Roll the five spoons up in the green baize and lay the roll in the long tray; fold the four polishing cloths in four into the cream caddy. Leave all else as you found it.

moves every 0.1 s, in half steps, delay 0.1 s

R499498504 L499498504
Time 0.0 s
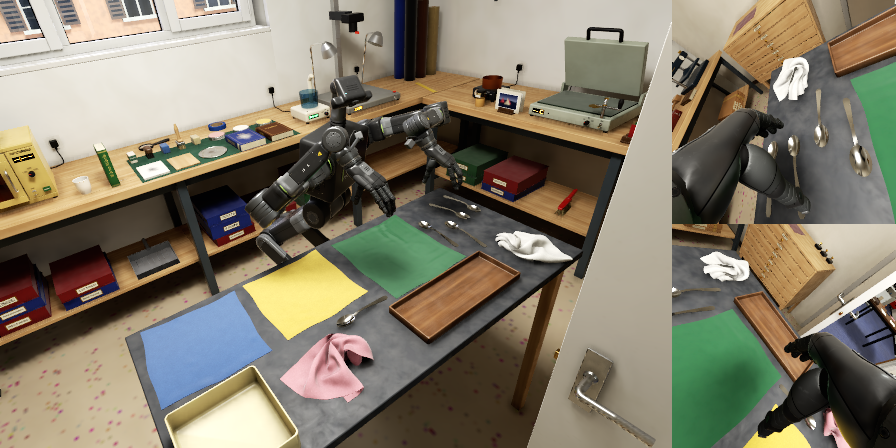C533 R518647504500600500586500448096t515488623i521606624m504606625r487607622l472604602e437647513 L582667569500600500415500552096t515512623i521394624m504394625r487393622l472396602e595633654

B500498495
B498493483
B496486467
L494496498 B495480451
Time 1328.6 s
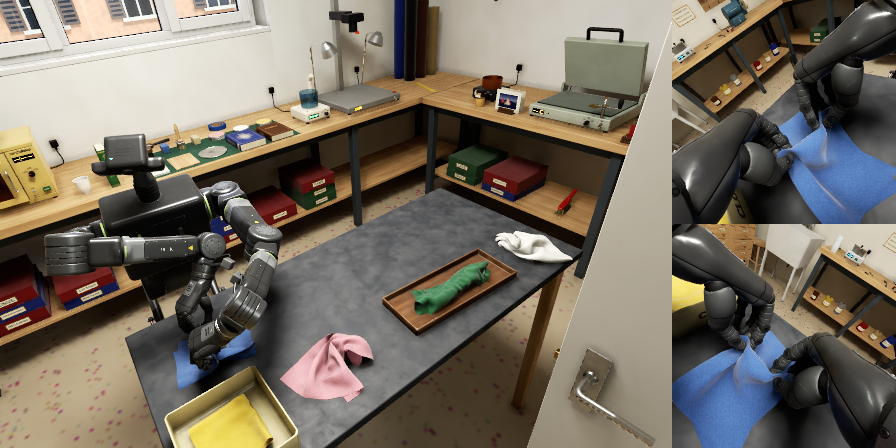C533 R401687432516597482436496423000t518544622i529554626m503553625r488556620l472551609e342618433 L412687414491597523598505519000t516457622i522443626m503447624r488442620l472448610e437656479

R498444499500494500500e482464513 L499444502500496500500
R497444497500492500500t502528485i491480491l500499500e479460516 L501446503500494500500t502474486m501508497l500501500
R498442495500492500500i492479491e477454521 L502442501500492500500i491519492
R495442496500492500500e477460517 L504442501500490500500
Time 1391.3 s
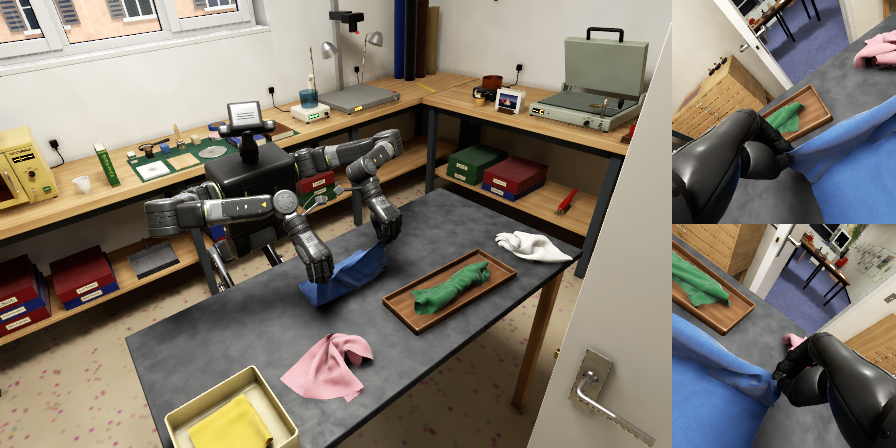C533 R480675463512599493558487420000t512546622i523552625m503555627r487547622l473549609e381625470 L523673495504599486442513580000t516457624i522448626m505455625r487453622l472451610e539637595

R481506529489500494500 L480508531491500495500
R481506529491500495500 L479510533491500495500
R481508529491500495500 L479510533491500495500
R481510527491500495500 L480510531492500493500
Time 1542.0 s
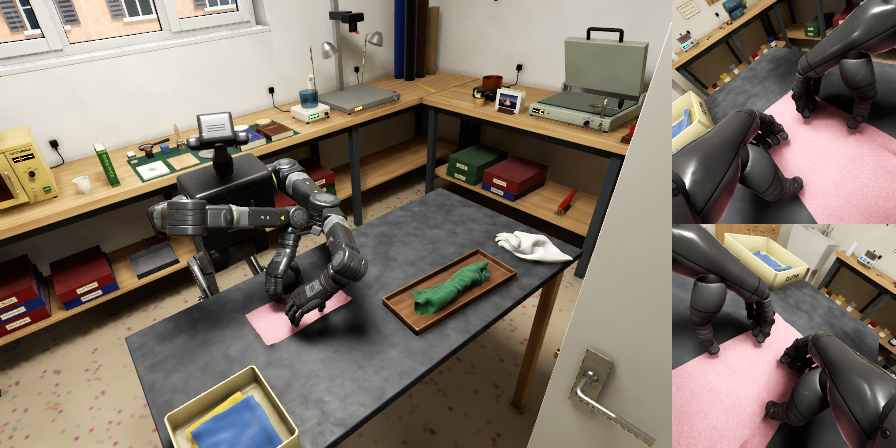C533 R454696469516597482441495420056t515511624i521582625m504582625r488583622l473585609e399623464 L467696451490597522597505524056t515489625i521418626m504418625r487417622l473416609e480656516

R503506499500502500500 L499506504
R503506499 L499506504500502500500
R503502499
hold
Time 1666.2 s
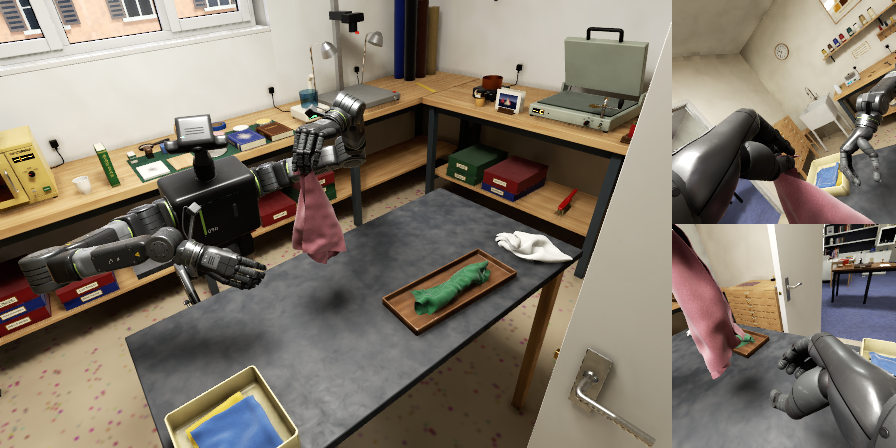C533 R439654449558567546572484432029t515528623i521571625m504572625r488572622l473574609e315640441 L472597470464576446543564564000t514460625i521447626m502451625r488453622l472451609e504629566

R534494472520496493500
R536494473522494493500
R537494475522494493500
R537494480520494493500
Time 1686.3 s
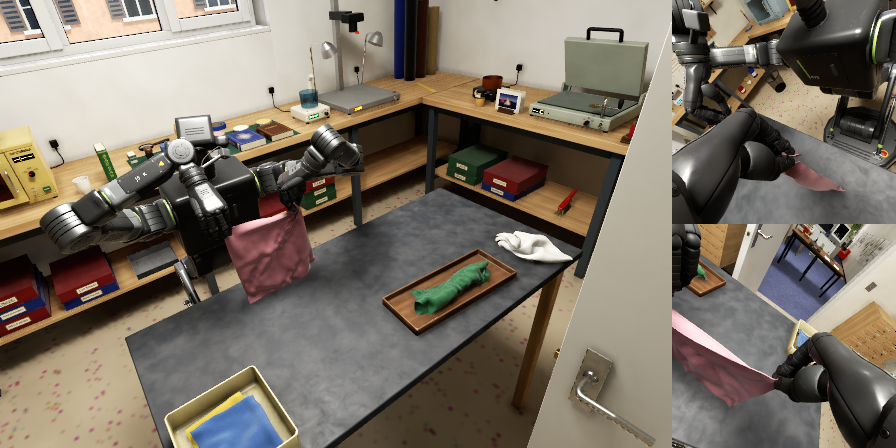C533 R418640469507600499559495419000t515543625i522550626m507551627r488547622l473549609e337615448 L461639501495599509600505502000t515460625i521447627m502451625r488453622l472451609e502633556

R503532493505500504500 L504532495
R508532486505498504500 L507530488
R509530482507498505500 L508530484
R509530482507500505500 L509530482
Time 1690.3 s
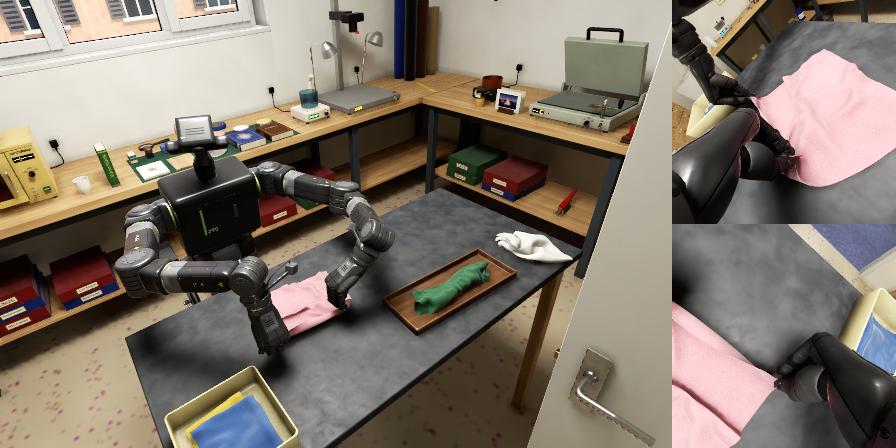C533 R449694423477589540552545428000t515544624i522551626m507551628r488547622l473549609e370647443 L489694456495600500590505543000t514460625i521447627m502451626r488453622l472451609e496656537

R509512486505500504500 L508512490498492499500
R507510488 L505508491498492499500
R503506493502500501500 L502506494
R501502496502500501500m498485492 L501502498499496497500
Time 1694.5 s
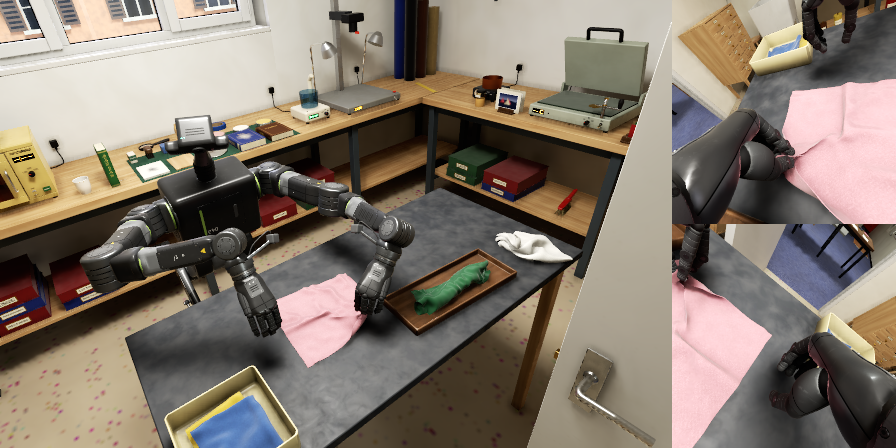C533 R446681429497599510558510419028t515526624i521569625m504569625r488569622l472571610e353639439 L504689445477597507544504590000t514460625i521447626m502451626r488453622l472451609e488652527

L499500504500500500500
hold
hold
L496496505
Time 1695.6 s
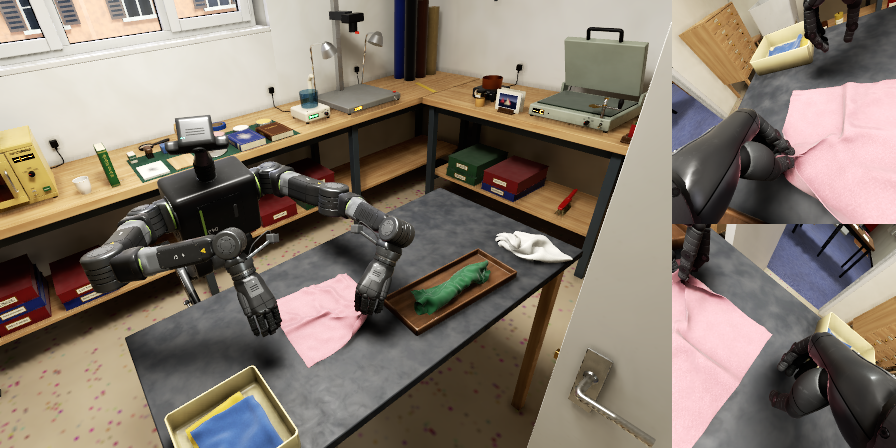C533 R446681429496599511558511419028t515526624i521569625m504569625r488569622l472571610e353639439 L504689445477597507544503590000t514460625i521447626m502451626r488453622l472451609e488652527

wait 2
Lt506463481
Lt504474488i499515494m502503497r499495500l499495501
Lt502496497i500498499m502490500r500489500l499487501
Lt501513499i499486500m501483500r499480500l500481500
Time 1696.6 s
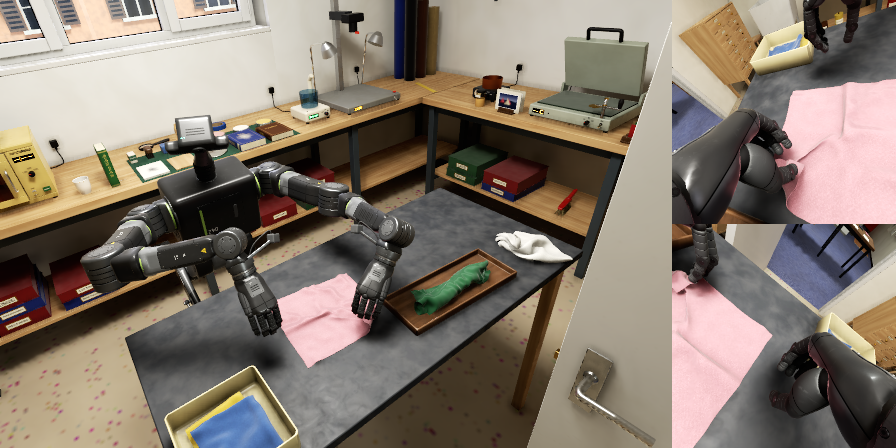C533 R446681429496599511558511419028t515526624i521569625m504569625r488569622l472571610e354639439 L504689445477597507544503590026t515474624i521432626m504434625r487435622l471432610e488652527

Li500502500
hold
hold
hold
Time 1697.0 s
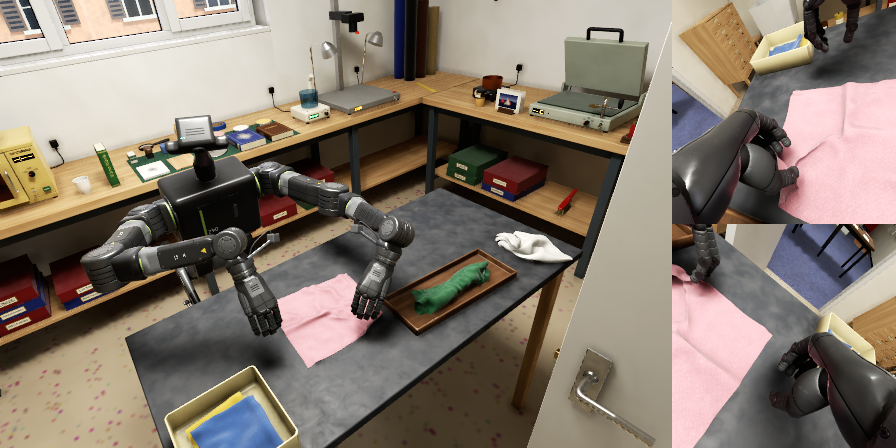C533 R446681429496599511558511419028t515526624i521569625m504569625r488569622l472571610e354639439 L504689445477597507544503590028t515475624i521432625m504432625r488431622l472429609e488652527

hold
hold
hold
L497494503500498500500
L499490504500496500500
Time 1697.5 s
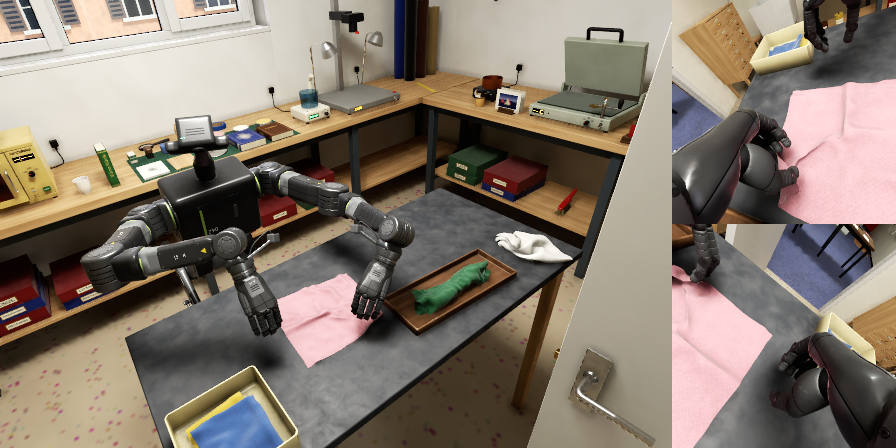C533 R446681429496599511558511419028t515526624i521569625m504569625r488569622l472571610e354639439 L504689445477597507544503590028t515475624i521432625m504432625r488431622l472429609e488652527

R499498504498500499500 L501484503500494500500
R500498504 L503478503500490500500
R502498505499500497500 L504472501500486500500e510484514
R504496506499500497500 L503468503500484500500
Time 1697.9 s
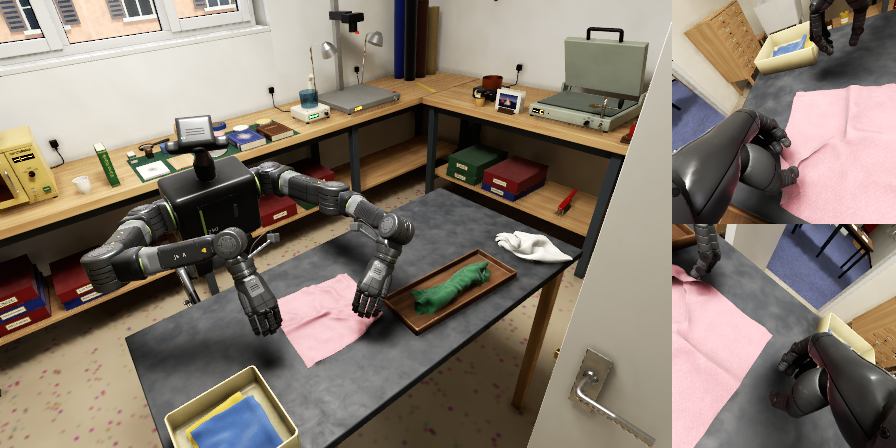C533 R446681429497599510558510419028t515526624i521569625m504569625r488569622l472571610e354639439 L504687445477597507540503592028t515475624i521432625m504432625r488431622l472429609e489651528

R503496508497500497500 L502464507498480499500
R503496510 L500464511499476497500
R503498510496502499500 L498464516498472495500
R503496510496504499500 L493462519498468493500
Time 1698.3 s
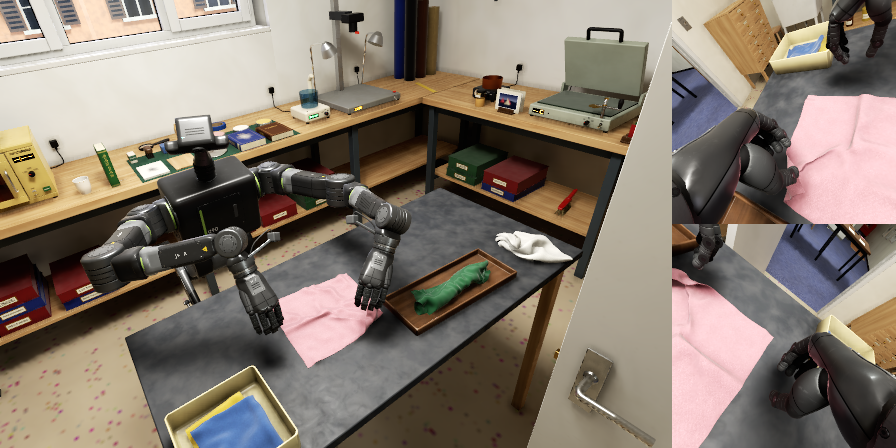C533 R447681430498600509558508419028t515526624i521569625m504569625r488569622l472571610e354639439 L505681445477597503527503596028t515475624i521432625m504432625r488431622l472429609e495648536

R501496509 L492466522498466493500
R502496511499504497500e503490503 L489468524498464493500
R502496511497504497500e503490503 L488478525500464494500
R502494511497504497500e504498501 L487486529502466494500
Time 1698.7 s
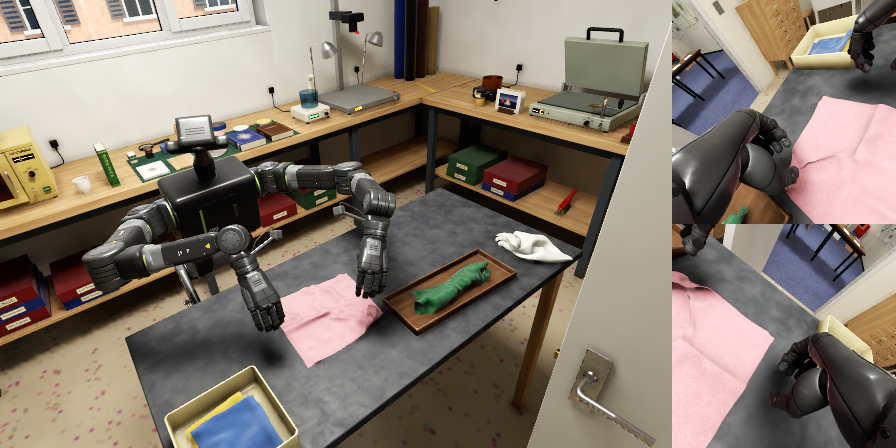C533 R448680432499600507557506418028t515526624i521569625m504569625r488569622l472571610e355638440 L504675449482598498505503600028t515475624i521432625m504432625r488431622l472429609e502643549

R502496511497504497500e504502501 L485498533503466493500e513472545
R501498513498504495500 L485506535503466493500e509470544
R501496513498504495500 L481508538503466493500
R500494513498504495500 L481510538505466493500
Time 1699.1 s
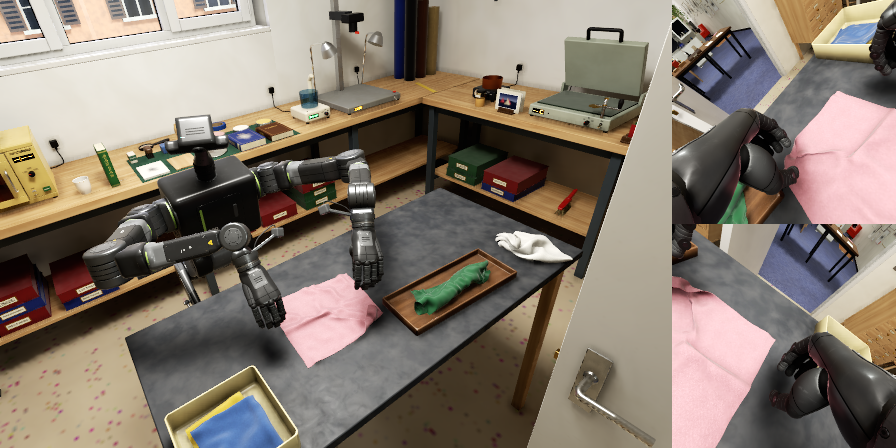C533 R449680434502600505554503416028t515526624i521569625m504569625r488569622l472571610e355637440 L502674455488599495482502598028t515475624i521432625m504432625r488431622l472429609e504638559

R502494511500504496500 L484508532505468493500
R500496511499504497500 L486508527506472496500
R500498506499502497500 L490506522503480497500
R500498504 L494504515503488497500
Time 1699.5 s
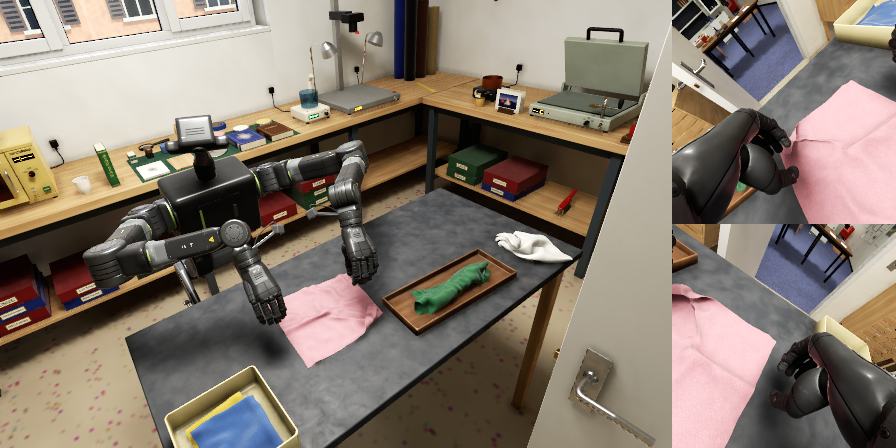C533 R449679436505600504552501415028t515526624i521569625m504569625r488569622l472571610e356637440 L499676462493600496460501591028t515475624i521432625m504432625r488431622l472429609e505633565

R499498504 L497500507503494499500
hold
R497498501
hold
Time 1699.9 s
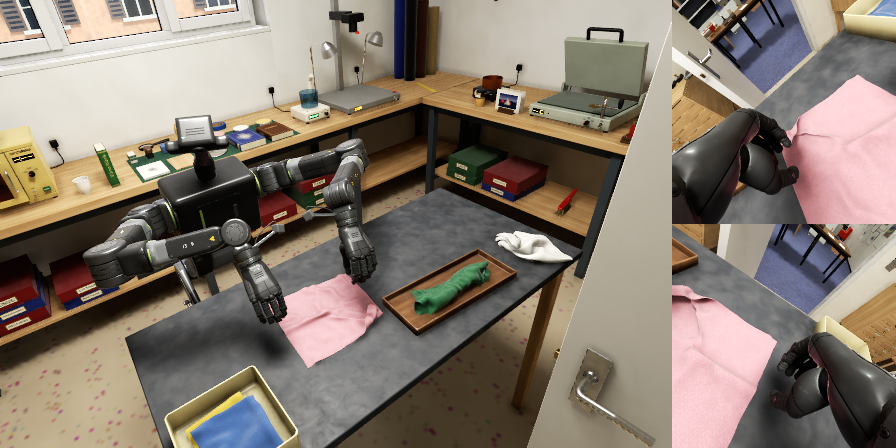C533 R450680437506600504552500415028t515526624i521569625m504569625r488569622l472571610e355637440 L499677463494600497456500590028t515475624i521432625m504432625r488431622l472429609e505633565

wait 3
L496496500
hold
hold
L497498501
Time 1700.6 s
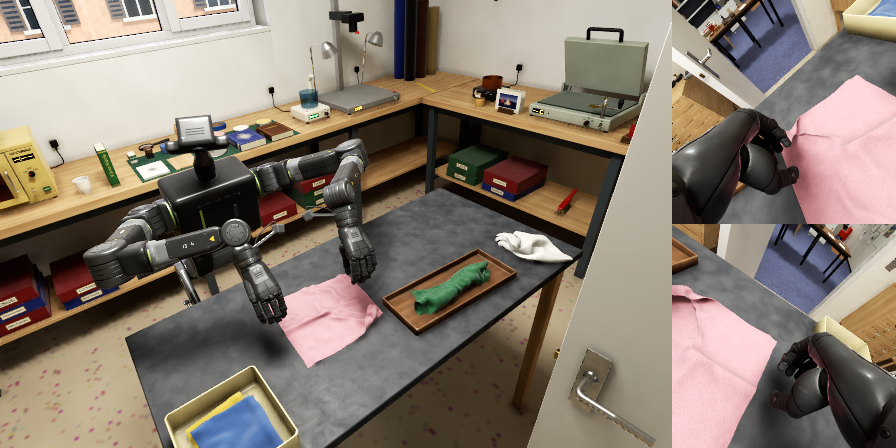C533 R450680437506600504552500415028t515526624i521569625m504569625r488569622l472571610e356637440 L499677463494600497456500590028t515475624i521432625m504432625r488431622l472429609e505633565

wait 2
R501502503t500497500i500502500m500502500r500502500l500503500 L499502502498498499500t500502500i500497500m500497500r500497500l500497500
R505508504 L501508503498496499500
R510516508498498499500 L505520504498494499500i500498500m500498500
R515522510499496497500 L509528504498492499500
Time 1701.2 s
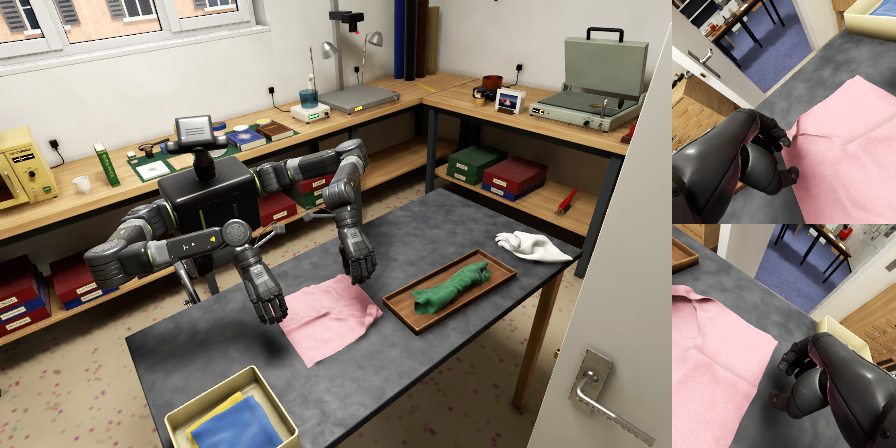C533 R451681437506600504552500415032t515523624i521570625m504570625r488571622l472573610e357638440 L499678463494600496455501589032t515476624i521429625m504429625r488429622l472427609e505634565

R518530513499494497500 L511538504498488499500
R522534515497494497500 L513542505498486499500
R522536515497494497500e520514503 L513542505496486499500e505512498
R520534514 L512540502496488499500e503512499
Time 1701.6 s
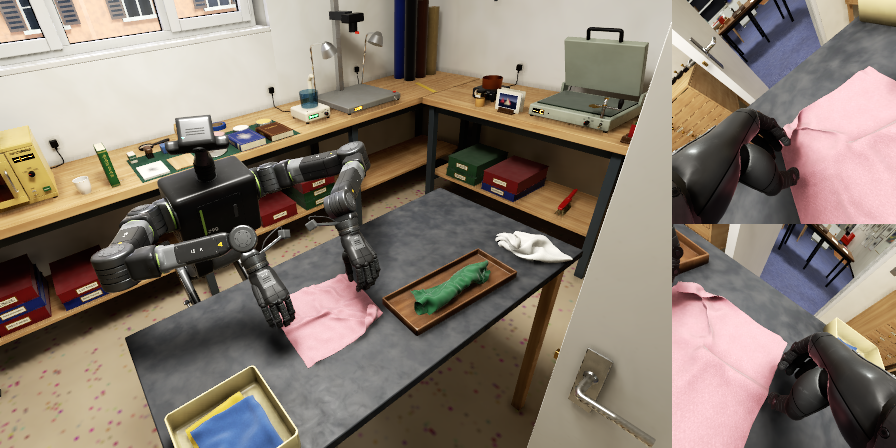C533 R454686439507600503555498416033t515523624i521571625m504571625r488571622l472574610e359640440 L501685463494600495448502586032t515477624i521429625m504429625r488428622l472426609e506636566

R515532512499496497500 L507536503498492499500e503512499
R510530508 L505534504498494499500
R505522504 L502524501
R499520502 L499522502
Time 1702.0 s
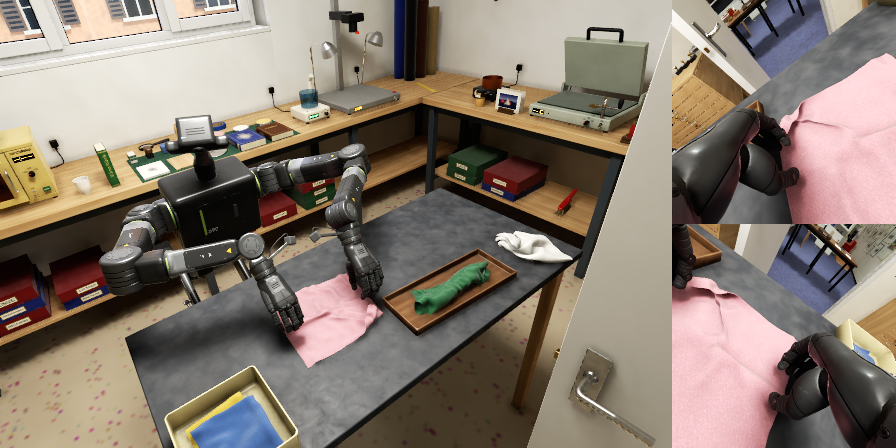C533 R458694441508600502557497418033t515523624i521571625m504571625r488571622l472574610e362644441 L504693464495600492443504582032t515477624i521429625m504429625r488428622l472426609e507639566

R497518501 L497518501
R497516501 L497514501
R498510499 L498510499
R497506501 L497506501
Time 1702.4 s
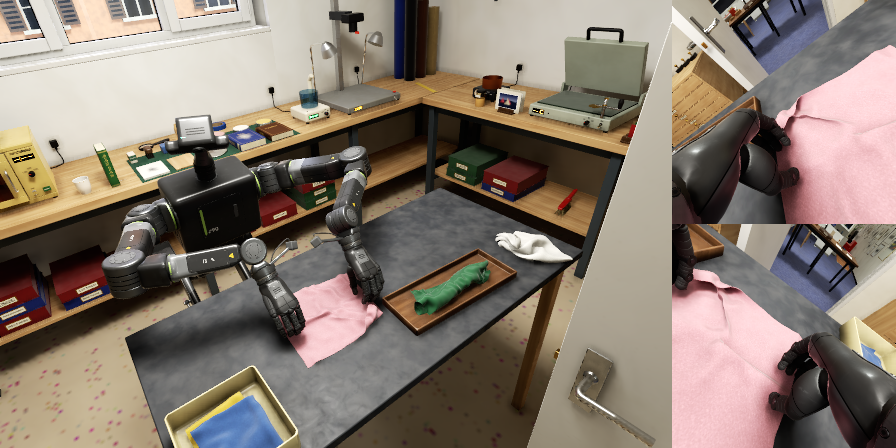C533 R458697441509600502557497418033t515523624i521571625m504571625r488571622l472574610e362645440 L504697464495600492443504582032t515477624i521429625m504429625r488428622l472426609e507640566

R497502501
R497500501 L497498501
hold
hold
hold
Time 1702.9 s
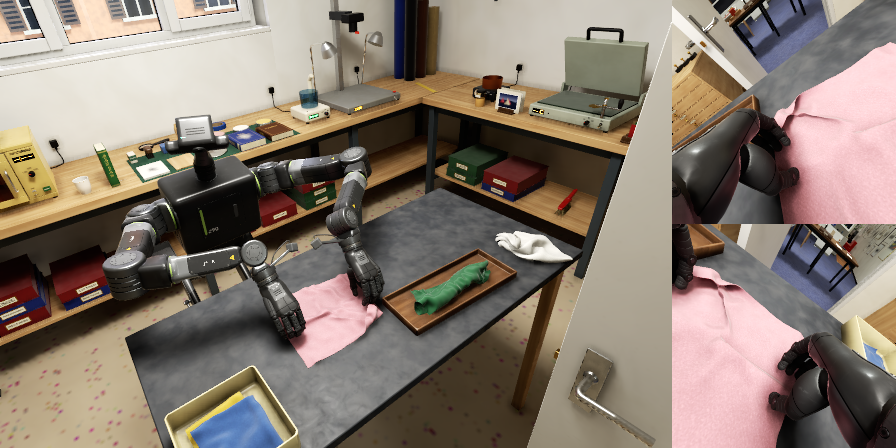C533 R458698441509600502557497418033t515523624i521571625m504571625r488571622l472574610e363646440 L504698464495600492443504582032t515477624i521429625m504429625r488428622l472426609e507641566

hold
R497498501 L496498500
R497500501 L496500500
R497502501 L494502500
hold
L496500499
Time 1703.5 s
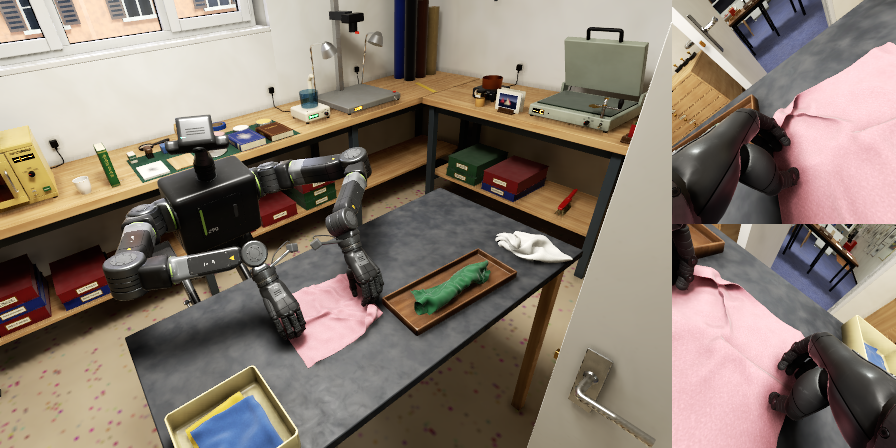C533 R458699441509600502557497418033t515523624i521571625m504571625r488571622l472574610e363646440 L503699464495600492443504582032t515477624i521429625m504429625r488428622l472426609e507641565

hold
R499498502
L497496501
hold
hold
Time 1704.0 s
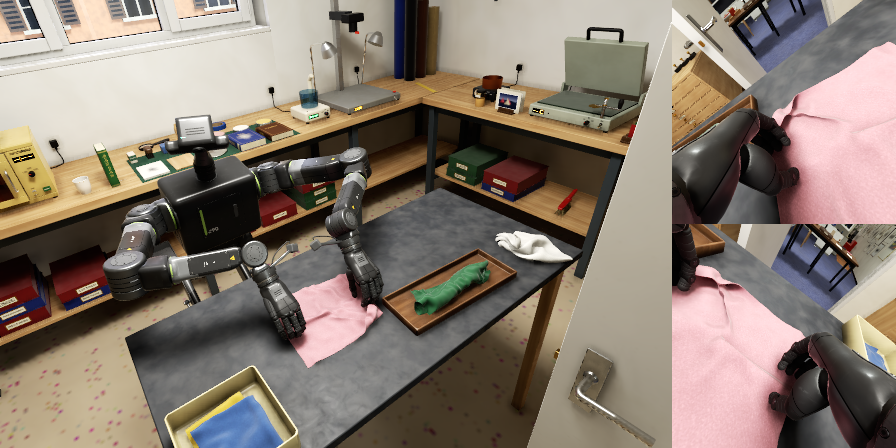C533 R459699441509600502557497418033t515523624i521571625m504571625r488571622l472574610e363647440 L503699463495600492443504582032t515477624i521429625m504429625r488428622l472426609e507641565

R498500499 L497498501
R498502499 L497502501
R497504501 L497506501
R497504501 L498506499
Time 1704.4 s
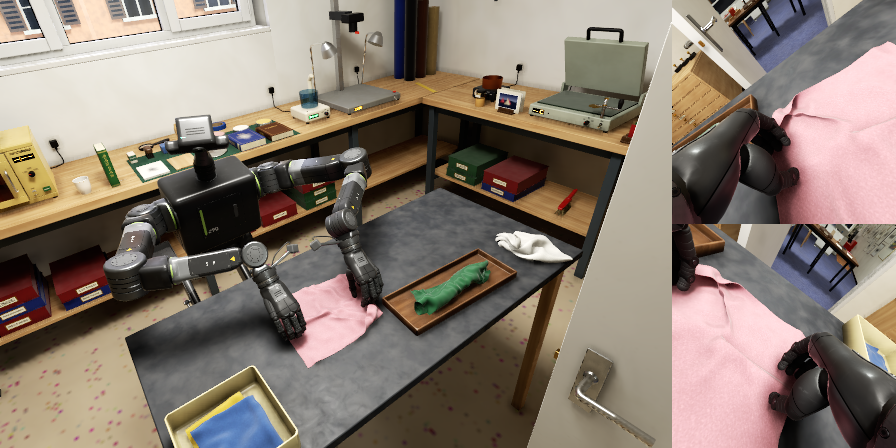C533 R459700441509600502557497418033t515523624i521571625m504571625r488571622l472574610e363647440 L503699464495600492443504582032t515477624i521429625m504429625r488428622l472426609e507641565

R497504501 L498504499
hold
hold
Lt500501500
R500504500 L497504501
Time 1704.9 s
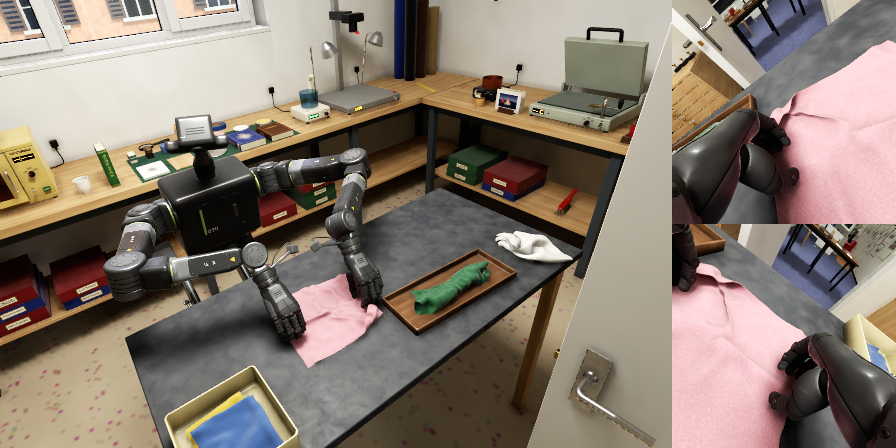C533 R458700441509600502557497418033t515523624i521571625m504571625r488571622l472574610e363647440 L503700463495600492443504582032t515477624i521429625m504429625r488428622l472426609e507642565

hold
R497506501 L497506501
R497506501
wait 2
Rt500505500i500496500m500495500r500494500l500495500 Lt500497501i500505500m500505500r500506500l500506500
hold
Ri500496500r500494500 Lt500496500i500505500m500505500r500506500
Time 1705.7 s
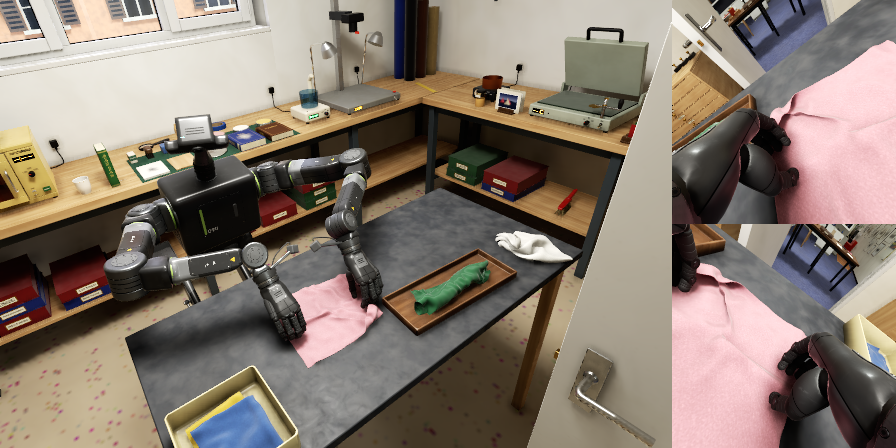C533 R459700441509600502557497418032t515523624i521570625m504570625r488570622l472573610e363647440 L503700463495600492443504582032t515477624i521430625m504430625r488429622l472427609e507642565

Rt500504500i500496500m500495500r500495500l500494500 Lt501494500i500505500m500505500r500505500l500505500
Rt500504500i500496500 Lt501494500i500504500m500504500
Ri500496500 L500506500
Rt500504500 Lt501493498i500504499m500502499r500504500l500504500
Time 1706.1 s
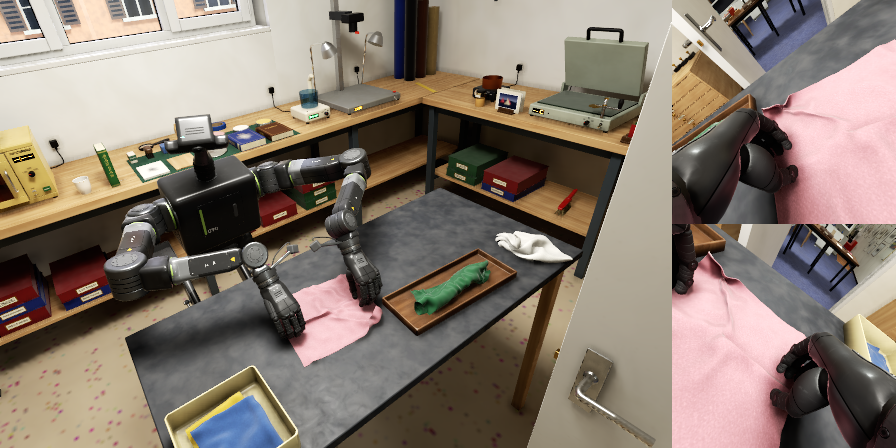C533 R459700441509600502557497418021t515528624i521565625m504563625r488563622l472566610e363647440 L503700463495600492443504582020t515472625i521437625m504437625r488437622l472435609e507642565

Rt501511497i500495499m500497499r500496500l500496500 Lt502481494i499510497m500506498r500507500l500507500
Rt503524491i500488496m500493497r500495500l500495500 Lt503473490i499515495m501508497
Rt503530487i499484494m500491497 Lt501481493i499510496
Rt502519492i499489496l500497500 L497502503t500491497i500506498m500503500r500502500l501502500
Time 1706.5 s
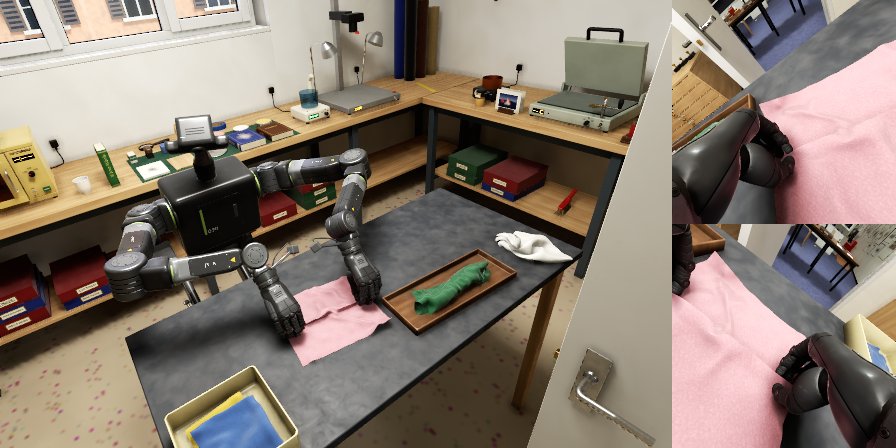C533 R459700441509600502557497418005t516539622i521558624m504559624r488559622l472561610e363648440 L503700463495600492443504582001t517459621i520444624m504442623r488443622l472441609e507642564

R497504503t501511496i499492498m500496500r500499500 L497504503t500496498i500504499m500501500
Rt501505499i500494499m500499501r500498500l500497500 Lt499500500i500503500m500500501r499501500l500502500
Rt500501500i501495499m500500501r500497500 Lt499502501i500502500
R497506501t500499501i501496499m500500501r500497500l500496500 L497506501t499503501i500501500
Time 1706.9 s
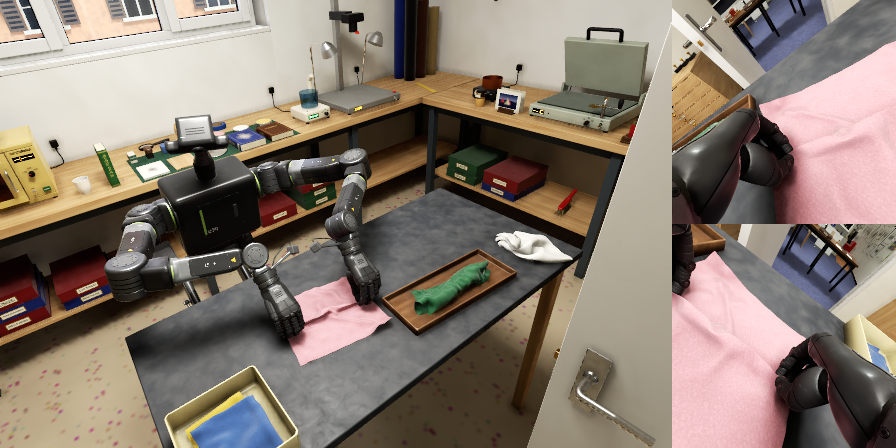C533 R459700441509600501557496418000t516544621i520557624m504555623r488556622l472558610e363648440 L503700463496600492443504582000t516459621i520444624m504443624r488446622l473443609e507642565

Rt499498501i500497499r500497500 L497508501t500503501r500501500l500501500
Rt499496502i500499500m500501501 Lt500503501i500499500
Rt499496501 Lt500504502i500499501
R497508501t500496501i500501500 Lm500498502
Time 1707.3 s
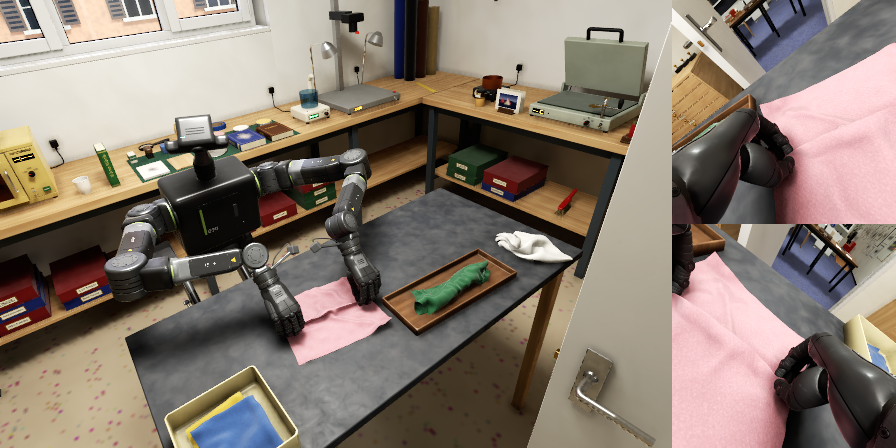C533 R459700441509600501557496418000t516540622i521556624m504554623r488552622l472554610e363648440 L503700463496600492443505582002t516461623i520444625m504444624r487447621l472445609e507642565

Rt500496501 Lt500505502
Ri500501501m500502502 Lt500504501m500499501r500501500l500501500
R497506501t500496502 Ll500502500
hold
L497508503r500501500
Rm500501501r500499500l500499500
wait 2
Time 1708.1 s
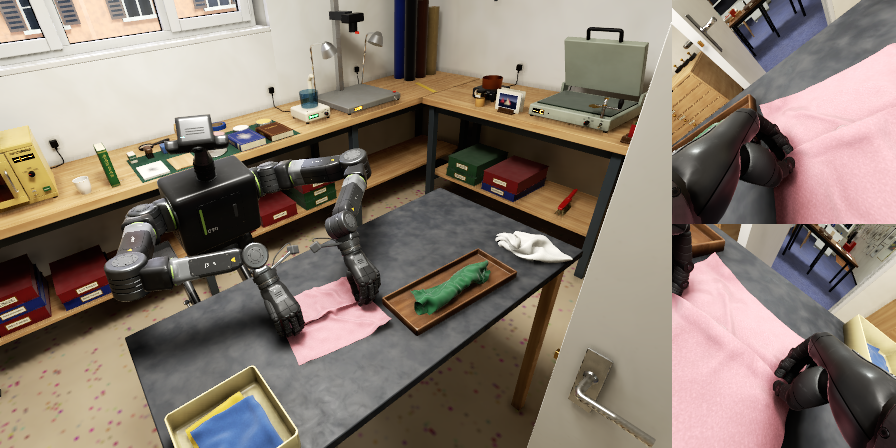C533 R459700441509600501557496418001t516539623i521556625m504554624r488552622l472554610e363648440 L503700463496600492443505582003t516462623i520444625m504444624r487449622l472447609e507642564

Rr500499500
Rl500499500
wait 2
Rt500505499i500496499m500500501 Lt500496499i500504499m500501500
R497506503t501516494i499490496m500497499 Lt501485494i500510496m500504499
Rt503527487i499484493m500493497 L497506503t503474488i499515493m500507497
Rt504529485i499483493m500492497r500499500l500499500 Lt504473486i499516493m500508497
hold
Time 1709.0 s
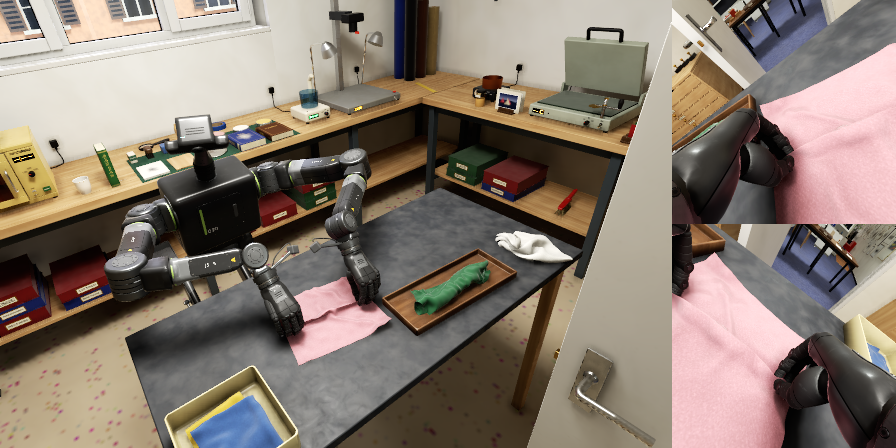C533 R459700441509600501557496418000t516542623i521554625m504552623r488551622l472553610e363648440 L503700463496600492443504582000t515459622i520445624m504445623r487449621l472447609e507642565

Lt504474487
Rt503528485i496483492m501493497r500499500l500499500 L499506502t504473486i500517492l500501500
Rm501493497r500498500l500498500 Li500518492m501508497r500501500
hold
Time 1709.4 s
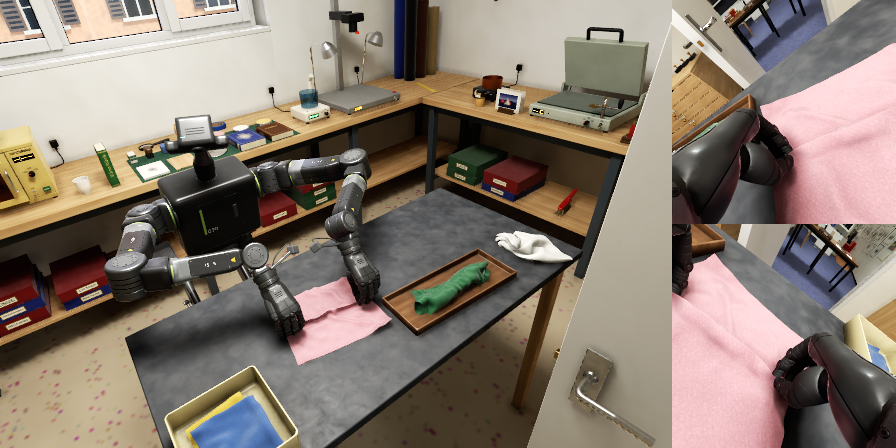C533 R459700441509600501557496418000t517543623i523554625m504551623r488549622l472552610e363648440 L503700463496600492443504582000t515458622i519445625m504446624r487449621l472447609e507642565

Ri498482492 Lt505473486
Lm500508497
Rt504528485
hold
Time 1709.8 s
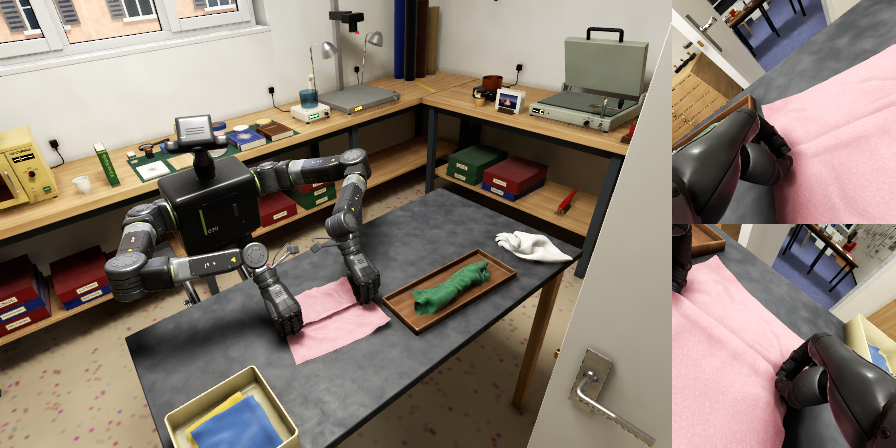C533 R459700441509600501557496418000t516544622i516555625m504550623r488548622l472550610e363648440 L503700463496600492443504582000t514458622i517445625m504446624r487450621l472448609e507642565

Rm501493497 L499508504
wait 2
Ri502480492
hold
Ri501480491
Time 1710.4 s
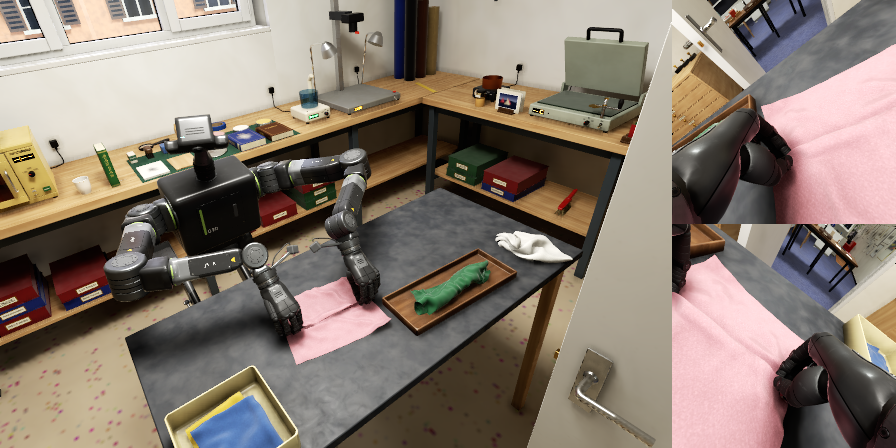C533 R459700441509600501557496418000t521544622i524555626m505547623r488548622l472550610e363648440 L503700463496600492443505582000t514458622i517445625m504447624r487450621l472448609e507642565

Rt499528485m500495498r500499500l500499500
hold
Ri499479491
hold
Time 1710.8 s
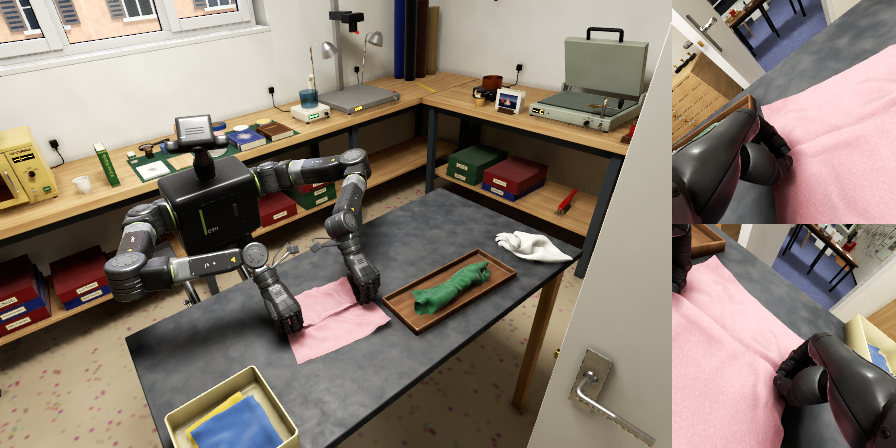C533 R459700441509600501557496418000t519546622i519556626m505546622r488547622l472549610e363648440 L503700463496600491443505582000t514458622i517445625m504447624r487450621l472448609e507642565

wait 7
R497506501 L499506502
R497502501 L499502502
R497496501 L499496502
R499488502 L499488502502498501500
